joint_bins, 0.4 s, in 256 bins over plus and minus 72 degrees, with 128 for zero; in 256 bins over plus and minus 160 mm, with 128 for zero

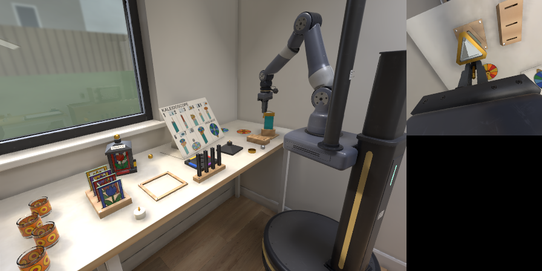R joints 0 29 100 0 51 -15, 455 1 168, 0 0 -100, -26 97 0, 13. Torso joints 539. Base. Camera -453 940 451, 84 -44 -33, -48 -88 -5

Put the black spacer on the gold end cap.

128 129 128 129 128 127 56 128 128 128 128
